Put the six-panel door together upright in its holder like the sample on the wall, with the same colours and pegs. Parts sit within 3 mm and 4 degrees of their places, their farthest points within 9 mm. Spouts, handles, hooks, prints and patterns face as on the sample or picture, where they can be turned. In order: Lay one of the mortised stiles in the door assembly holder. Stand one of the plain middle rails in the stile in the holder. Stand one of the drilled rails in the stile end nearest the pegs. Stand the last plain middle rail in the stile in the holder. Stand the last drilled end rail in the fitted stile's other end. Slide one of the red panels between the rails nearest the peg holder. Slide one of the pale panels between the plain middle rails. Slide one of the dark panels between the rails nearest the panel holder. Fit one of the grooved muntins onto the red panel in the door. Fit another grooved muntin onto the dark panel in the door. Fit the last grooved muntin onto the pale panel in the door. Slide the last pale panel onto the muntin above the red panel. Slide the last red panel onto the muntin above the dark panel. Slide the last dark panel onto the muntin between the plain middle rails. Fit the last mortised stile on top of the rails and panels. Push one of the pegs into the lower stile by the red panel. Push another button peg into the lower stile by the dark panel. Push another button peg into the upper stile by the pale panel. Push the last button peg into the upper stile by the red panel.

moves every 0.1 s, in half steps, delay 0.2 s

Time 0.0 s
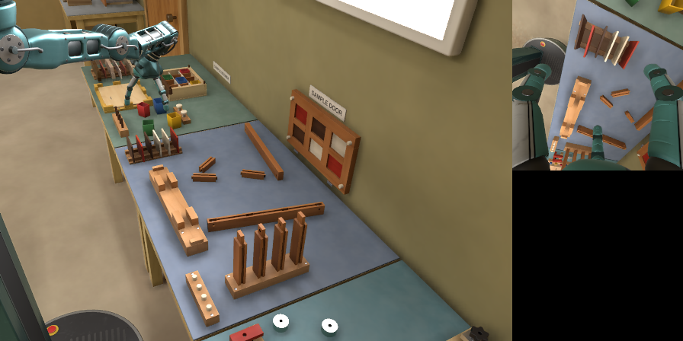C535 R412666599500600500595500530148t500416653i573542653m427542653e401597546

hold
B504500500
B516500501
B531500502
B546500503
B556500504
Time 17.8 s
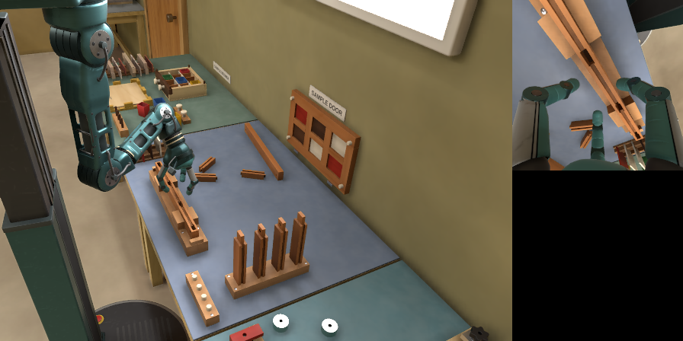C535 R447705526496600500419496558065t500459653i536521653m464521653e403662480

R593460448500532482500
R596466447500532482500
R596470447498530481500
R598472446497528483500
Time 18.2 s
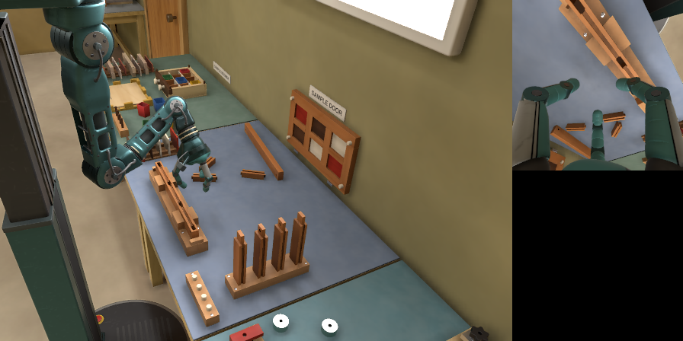C535 R464695516507600502432503573065t500459653i536521653m465520652e405662484

R598472448496528485500
R597472446495528484500
R598472444494528486500
R598474444493528487500
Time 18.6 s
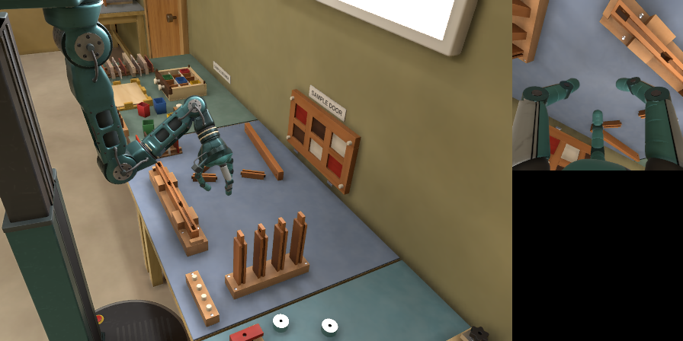C535 R483689505518598499449510586065t500459653i536521653m465520652e413662490

R598474444495528488500
R597474441494526490500
R594476437493526492500
R593480435494528495500
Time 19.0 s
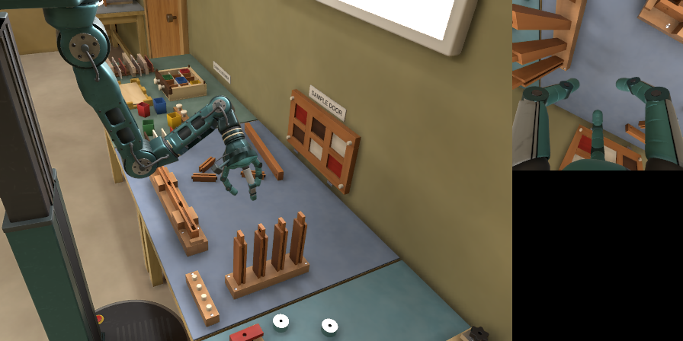C535 R504684493525596491469517593065t500459653i536521653m465520652e428659494

R588488432494530499500
R583498428496532503500
R568516431500530504500
R551532438505526507500
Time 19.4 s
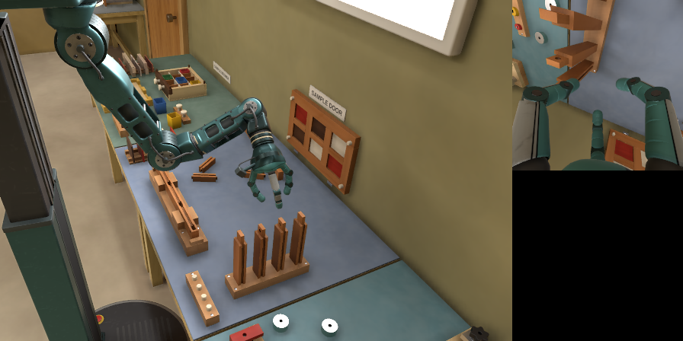C535 R522680479525595482488522597065t500459653i536521653m465520652e446652494

R530542454506520510500
R515540470505514507500
R504532487
R502522496
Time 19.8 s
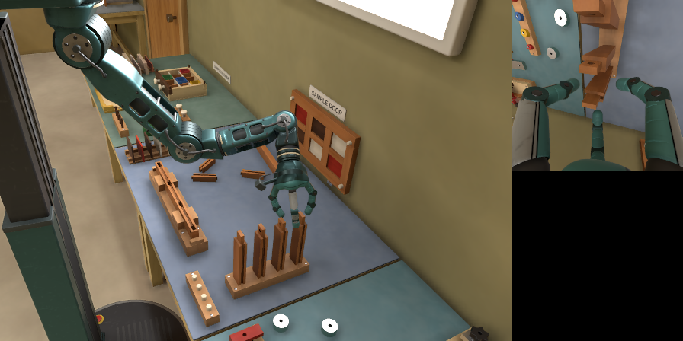C535 R533685466516597480505519598065t500459653i536521653m465520652e460643490

R501514503
R499508502
hold
hold
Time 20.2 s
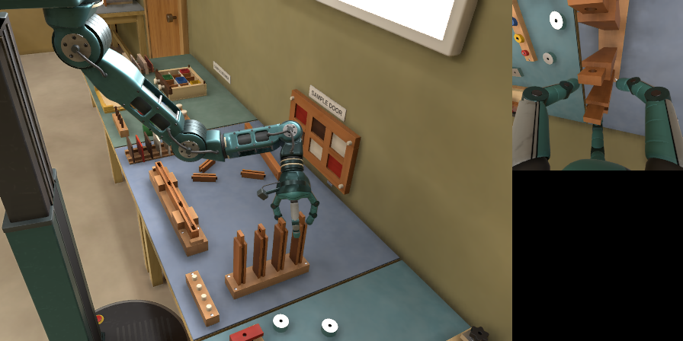C535 R534690465514597480508519598065t500459653i536521653m465520652e462641489

R500500500
hold
Rt500504500i497498500m502499500
R500500500t500504499i496497499m504498499
Rt500510497i488493496m512493497
Rt500502500i498499500m502499500
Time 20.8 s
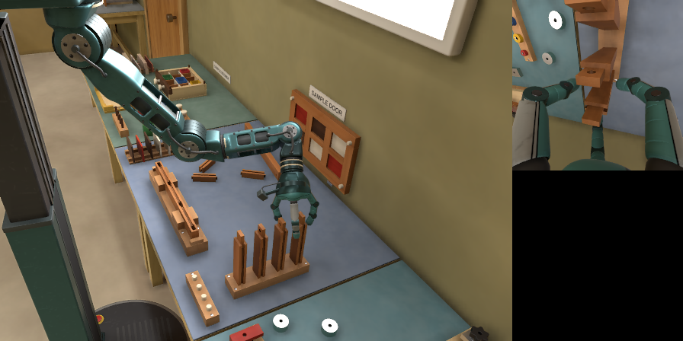C535 R534691465514597480508519598064t500460653i535520653m465520652e462642489

R500504500t500499501
R500520500
R501538503t500498500
R501550503
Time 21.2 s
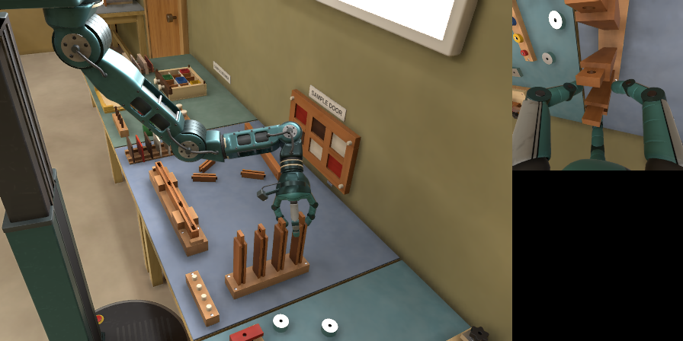C535 R534691465514597480508519598052t500465652i530517652m470517652e462642489

R500550500
R500544500
R500534500
R500518500
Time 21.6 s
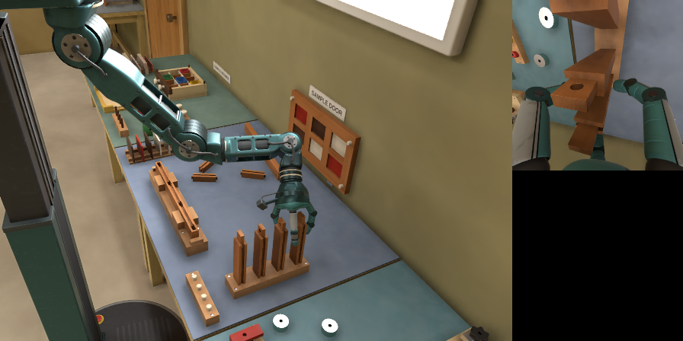C535 R534700465514597480508519598056t500463652i531518653m468518652e462641489

R500506500
hold
hold
Rt500502500i497498500m502499500
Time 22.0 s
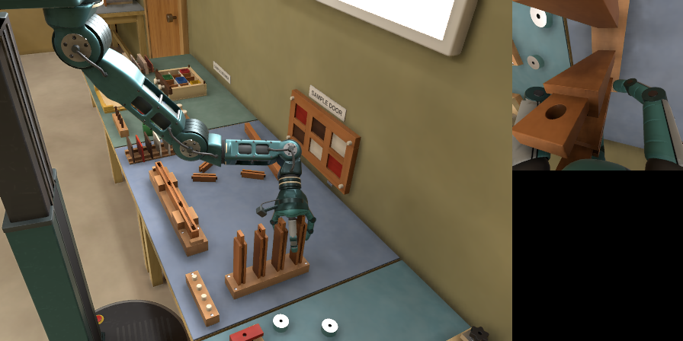C535 R534705465514597480508519598056t500463652i531518653m468518652e462641489

Rt500504500i495497500m504498500
Rt500504500
Rt500504500i495497500m504498500
Rt500504500i495497500m504498500
Rt500504500i495497500m504498500
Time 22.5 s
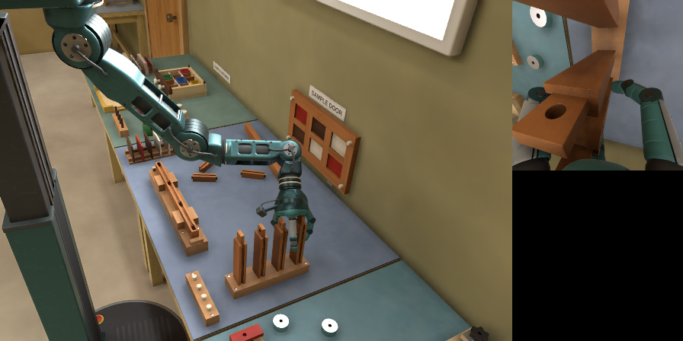C535 R534705465514597480508519598048t500467652i527516653m472516652e462641489

Rt500504500i495497500m504498500
Rt500504500i495497500m504498500
Rt500504500i495497500m504498500
Rt500504500i495497500m504498500
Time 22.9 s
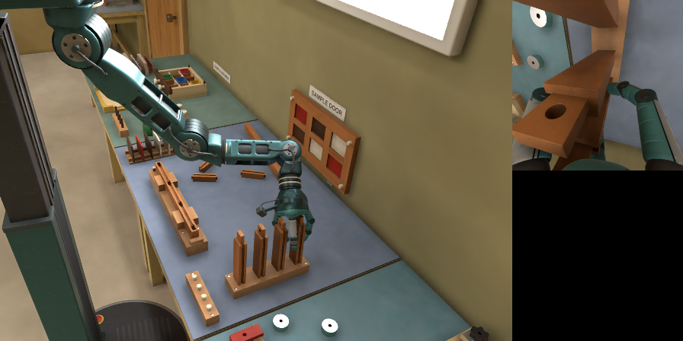C535 R534705465514597480508519598038t500471652i522512653m476514652e462641489

Rt500504500i495497500m504498500
Rt500504500i499500499m499500500
Rt500504500i500500499
Rt500504500
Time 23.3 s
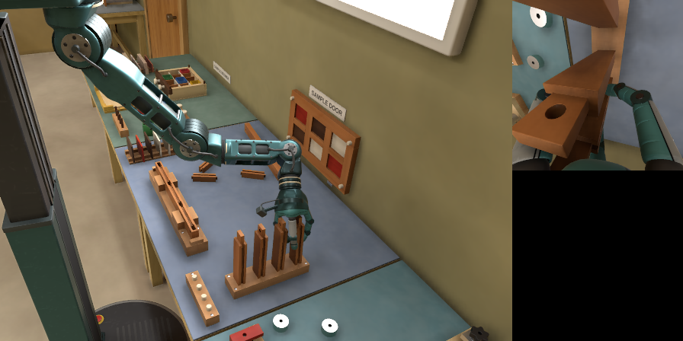C535 R534705465514597480508519598029t500476652i518510653m478513653e462641489

Rt500505500m501500500
Rt500505500
Rt500504498i493496497m508496497
Rt500513492i481489489m521488489
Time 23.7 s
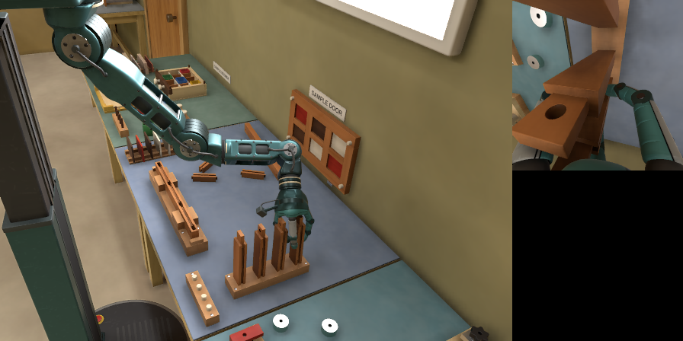C535 R534705465514597480508519598028t500481652i518510652m476514653e462641489

Rt500522486i471483479m532482479
Rt500523486i472484478m534480477
R500496500t500518489i476486481
R500484500498502499500t500513492i479488483
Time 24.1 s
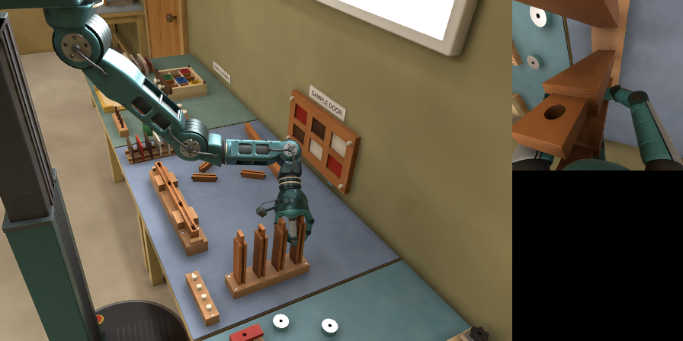C535 R534705465514597480508519598015t500491647i509505648m476514652e462641489

R498470499
R498454499
R498446499
R500462500
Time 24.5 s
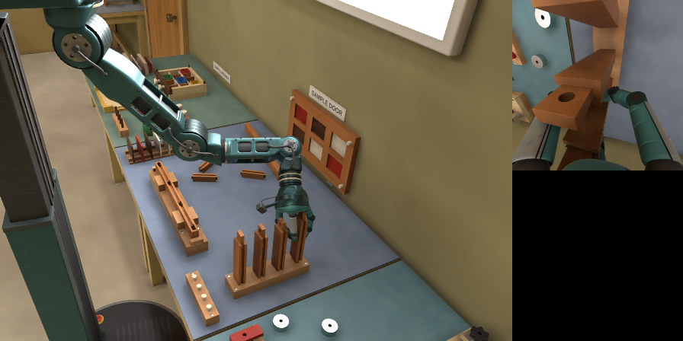C535 R534701465514597480509519598012t500493646i507504647m475514653e462641489

R500486500
hold
hold
R499498511500496500500
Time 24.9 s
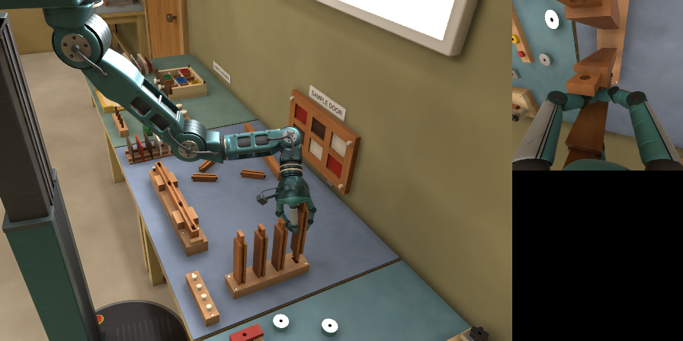C535 R534695465514597480509519598012t500493646i507504647m475514653e462642489

R499494524499494502500
R496488547499490502500
R494484566498486504500
R488482586500482504500
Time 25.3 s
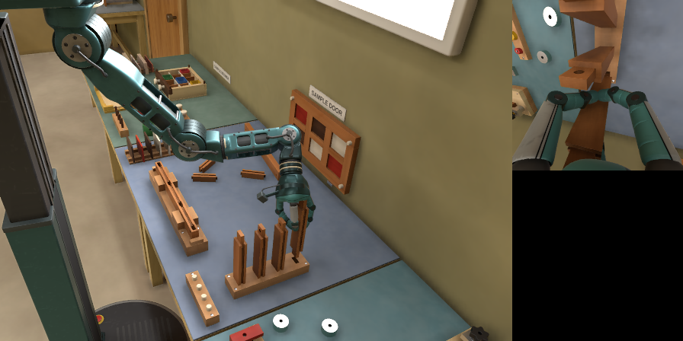C535 R534694468514597480506520598012t500493646i507504647m475514653e461642490

R482480598500480504500
R474480606500478504500
R469480607499478502500
R467480606501478503500
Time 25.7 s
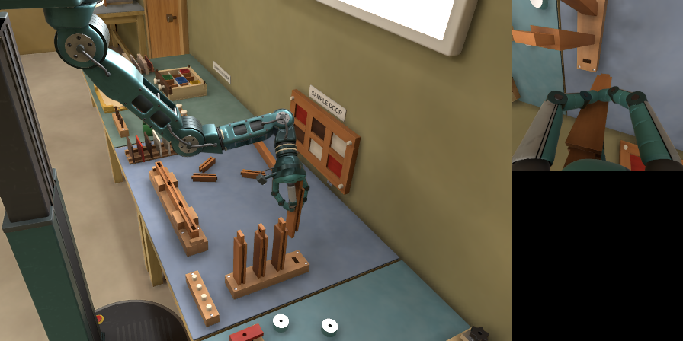C535 R532690486514597481493520598012t500493646i507504647m475514653e459643497

R465480606502478501500
R463480605504478502500
R461480604504480502500
R460480603504480502500
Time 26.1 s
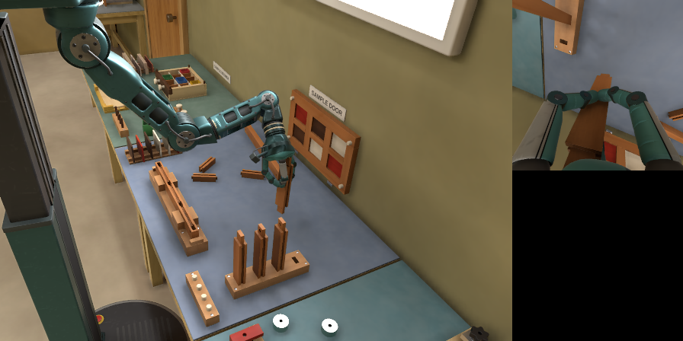C535 R525686508516597484477520595012t500493646i507504647m475514653e453645506

R460480603503480499500
R458480602504478500500
R458480602504478500500
R459480600504478500500
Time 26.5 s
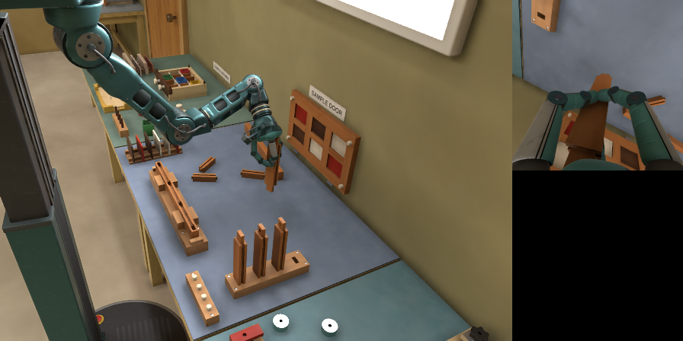C535 R517682529518598488463518591012t500493646i507504647m475514653e449645514

R458480602504478500500
R459480600505478498500
R458480597505480498500
R461482586504482500500
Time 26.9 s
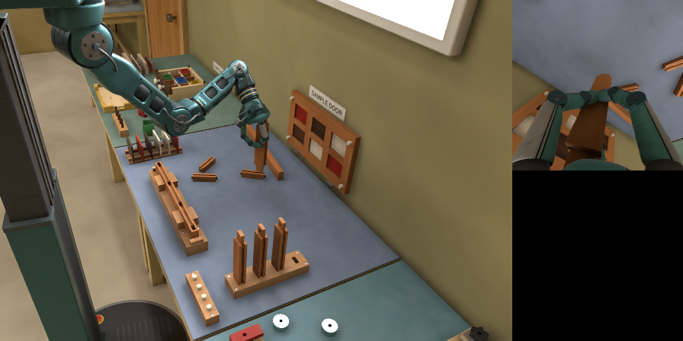C535 R508678551520598493449516585012t500493646i507504647m475514653e444643523

R469486572504484500500
R479488550503488499500
R487492531503492499500
R494496513
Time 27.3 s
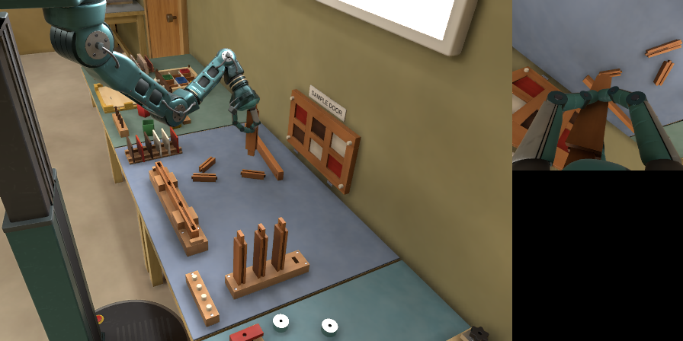C535 R501675568521598499439514578012t500493646i507504647m475514653e441640531

R498498504
hold
hold
B500500497
B500500489
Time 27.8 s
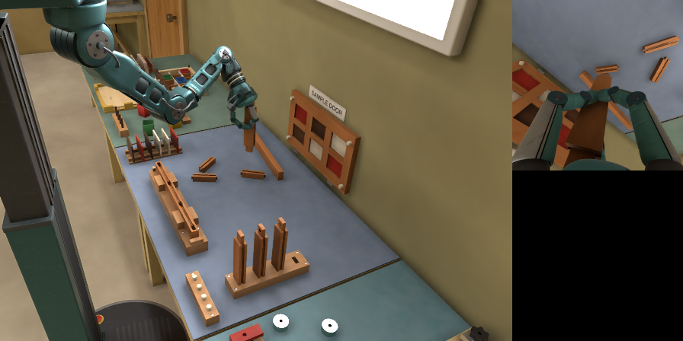C535 R500674571521598500438514577012t500493646i507504647m475514653e440639533

B500500476
B500500463
R502500496 B500500451
B500500441
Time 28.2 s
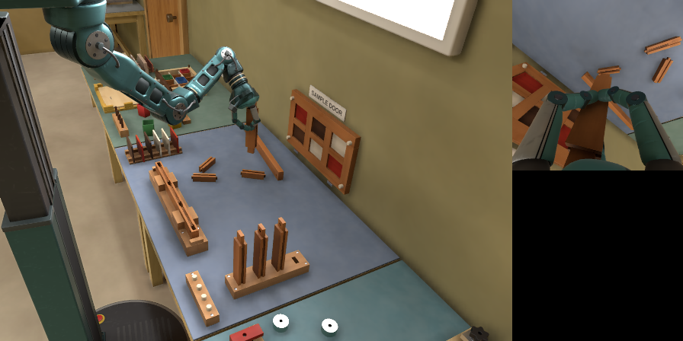C535 R503674567521598499440514579012t500493646i507504647m475514653e442639531

R502500496 B500500432
B500500425
R501498498 B500500421
B500500419
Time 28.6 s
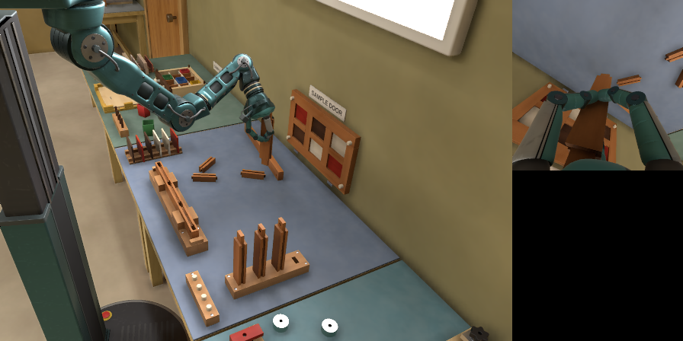C535 R516674548521598496453514587012t500493646i507504647m475514653e449639522

B500500418
B500500419
B500500423
B500500430
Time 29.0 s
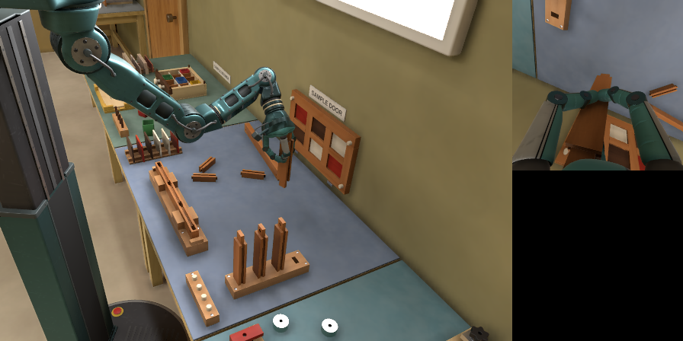C535 R528674516519598491474514596012t500493646i507504647m475514653e458639506

B500500438
B500500447
R499500502 B500500458
B500500470
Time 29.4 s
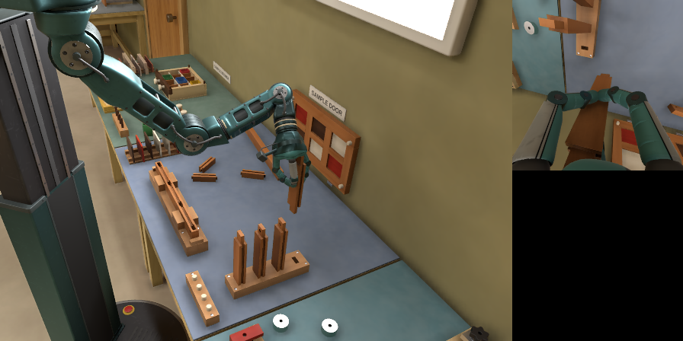C535 R533674487517598488494514599012t500493646i507504647m475514653e462639491

R498500504 B500500483
B498500494
B492500500
B482500501
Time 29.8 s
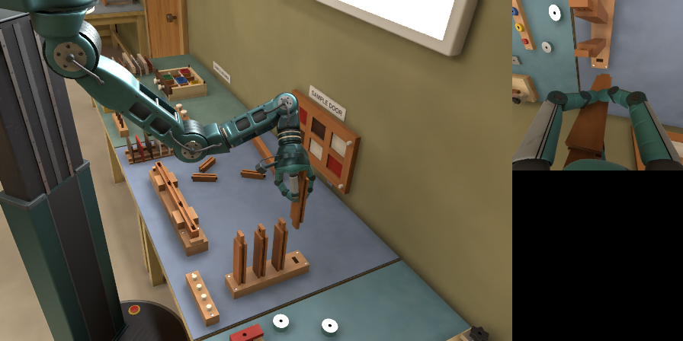C535 R533674473516598486504513599012t500493646i507504647m475514653e462639484

R496496503 B471500501
B460500501
B451500501
B444500500
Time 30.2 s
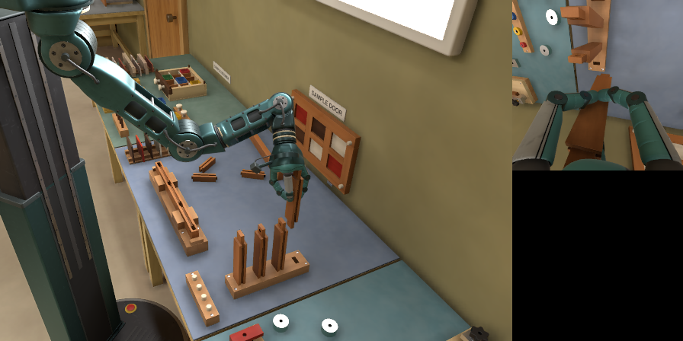C535 R528675475516598486504513599012t500493646i507504647m475514653e457639487

B438500500
B433500500
B430500501
B428500501
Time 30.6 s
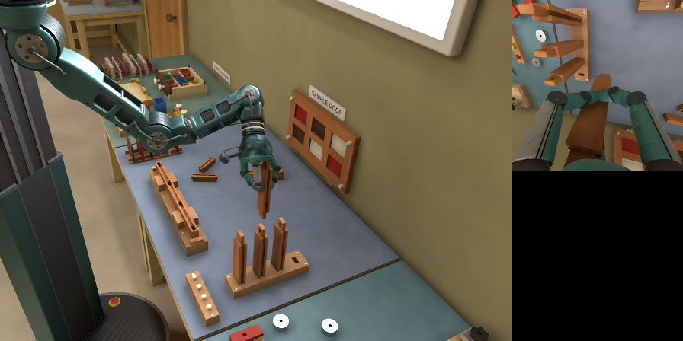C535 R506674484516598486504514599012t500493646i507504647m475514653e436639496

R497498501 B428500501
B429500500
B432500500
B437500500
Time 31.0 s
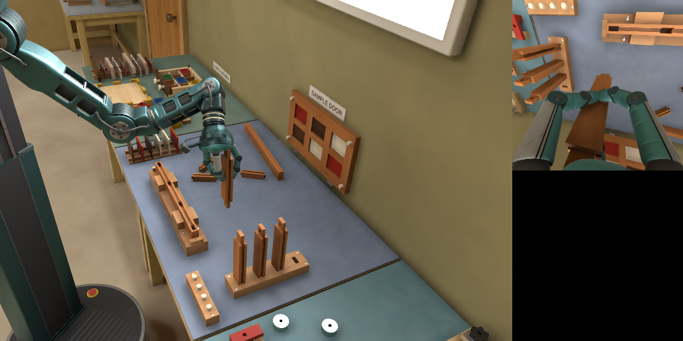C535 R479674496516598486503514599012t500493646i507504647m475514653e409639507

B443500501
B451500501
B460500500
B470500500
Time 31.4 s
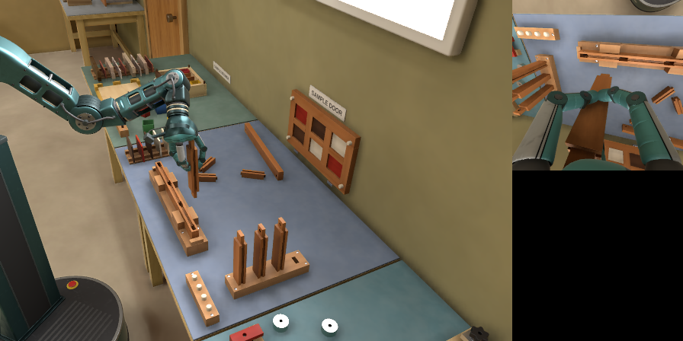C535 R454674506516598486503514599012t500493646i507504647m475514653e385639517

B480500500
B490500500
hold
hold
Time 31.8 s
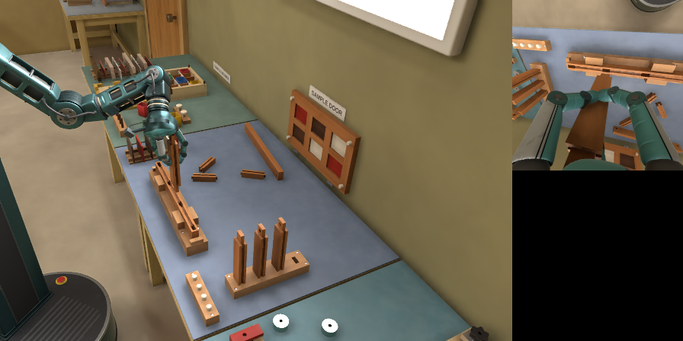C535 R442674511517598486503514599012t500493646i507504647m475514653e372639522

hold
hold
hold
R500508500
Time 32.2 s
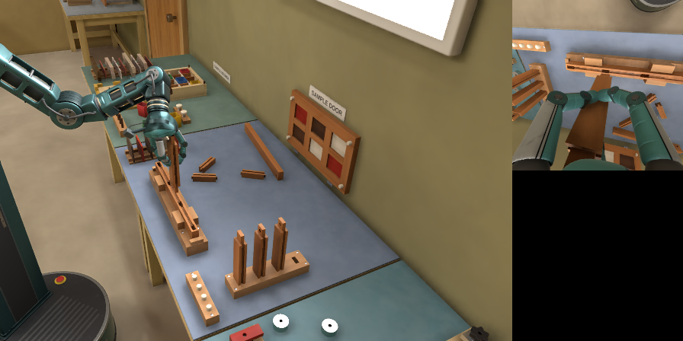C535 R442674511516598486503514599012t500493646i507504647m475514653e372639522

R505520498
R508534497
R508538497
R503532499
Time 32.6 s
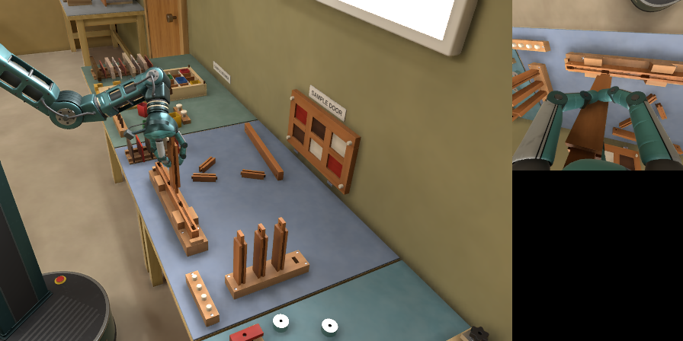C535 R442676511516598486503514599012t500493646i507504647m475514653e372639522

R500518500
R497508501
R498506499
hold
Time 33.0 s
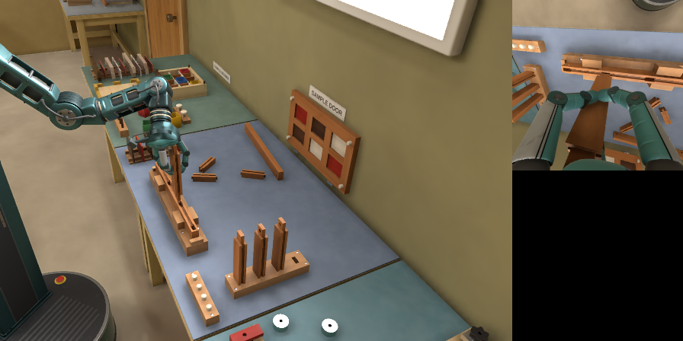C535 R443682511516598486503514599012t500493646i507504647m475514653e371640522

hold
hold
hold
R507504499501500498500
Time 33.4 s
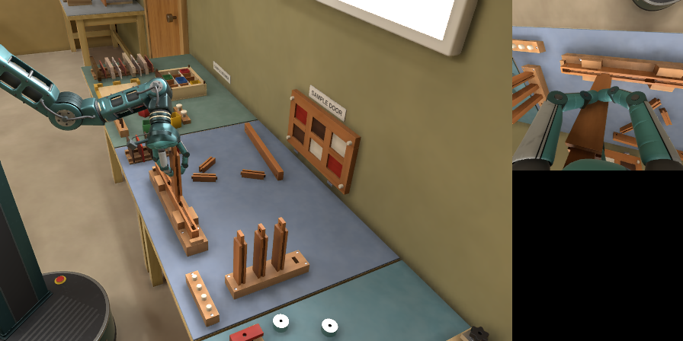C535 R443683511516598486503514599012t500493646i507504647m475514653e371640522

R513508500
R513510500
hold
R500504500
